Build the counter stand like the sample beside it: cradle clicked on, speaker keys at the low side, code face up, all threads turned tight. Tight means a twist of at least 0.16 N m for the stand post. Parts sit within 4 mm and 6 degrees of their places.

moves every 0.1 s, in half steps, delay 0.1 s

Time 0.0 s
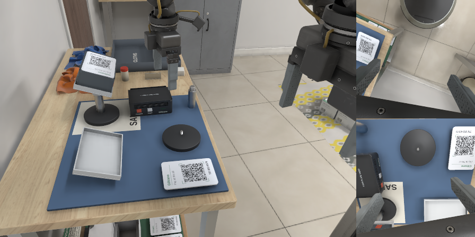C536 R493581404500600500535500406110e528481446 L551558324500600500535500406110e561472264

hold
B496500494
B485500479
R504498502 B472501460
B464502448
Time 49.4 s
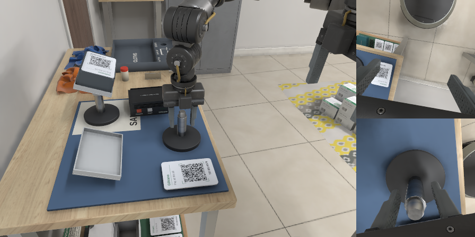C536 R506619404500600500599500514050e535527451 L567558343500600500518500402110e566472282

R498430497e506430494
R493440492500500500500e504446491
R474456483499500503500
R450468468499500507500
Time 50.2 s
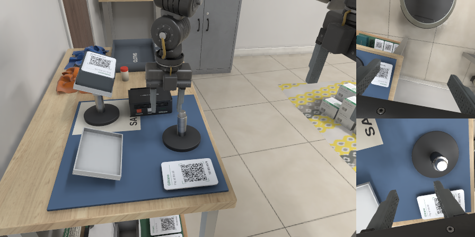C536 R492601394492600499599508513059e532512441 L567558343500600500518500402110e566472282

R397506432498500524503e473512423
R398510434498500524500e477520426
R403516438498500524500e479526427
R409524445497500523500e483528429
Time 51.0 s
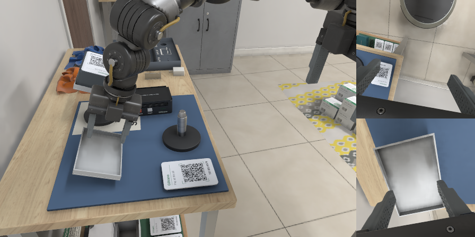C536 R457607372467594496593533513068e524521413 L567558343500600500518500402110e566472282

hold
hold
hold
R497512499
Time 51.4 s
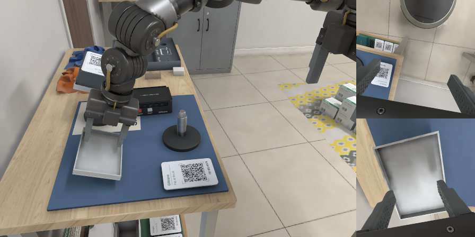C536 R456609372466594496593534513068e523522412 L567558343500600500518500402110e566472282

R493524499
R490536499
R486536496
R489532497
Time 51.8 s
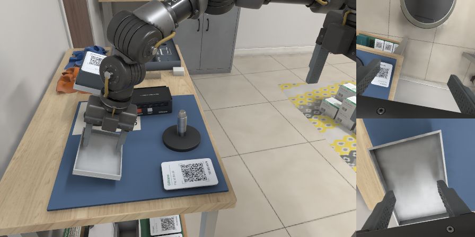C536 R454614371466594496593534513068e523525410 L567558343500600500518500402110e566472282

R490522499498500501519
R496512500
hold
hold
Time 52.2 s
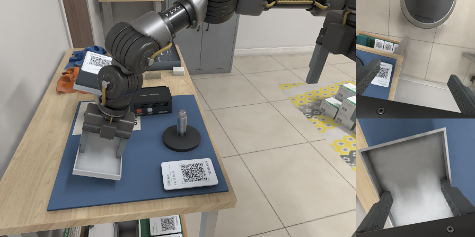C536 R453618371466594495593534513083e523529408 L567558343500600500518500402110e566472282

hold
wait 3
R500480500
R503458501
R513440507
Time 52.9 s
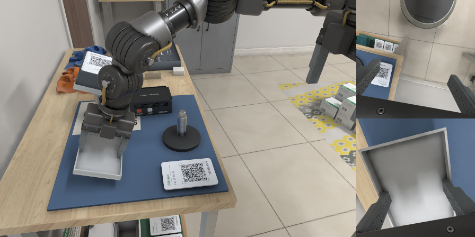C536 R453617371466594495593534513084e523529408 L567558343500600500518500402110e566472282

R530440517
R556440535
R579442550e524442599
R592446558e531446604
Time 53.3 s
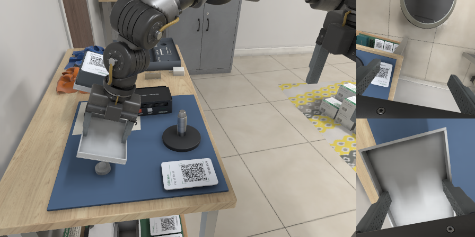C536 R459605374466594495593534513084e524520418 L567558343500600500518500402110e566472282

R601448560e537454603
R605454560e543464600
R606458562e548466593
R604468563e551476591
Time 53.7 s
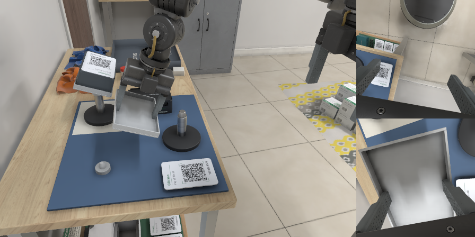C536 R478595387465594495593535513084e532510439 L567558343500600500518500402110e566472282

R604474563e553484585
R597486558e550488573
R580498549
R554510531
